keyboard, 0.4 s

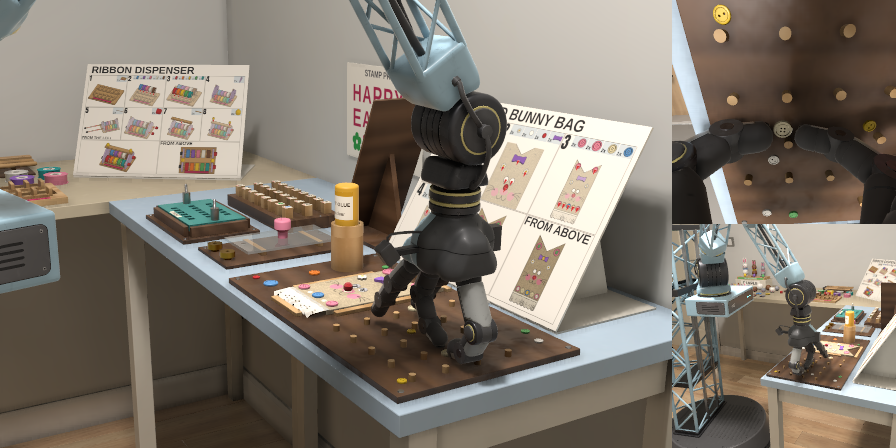R 136 419 988, -1 100 3, -41 -3 91, 18, tips 0 -22 158, 30 124 157, 0 20 160, -30 125 157. Base. Camera 426, 0 26 97, 100 0 0

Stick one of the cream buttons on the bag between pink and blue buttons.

> f3
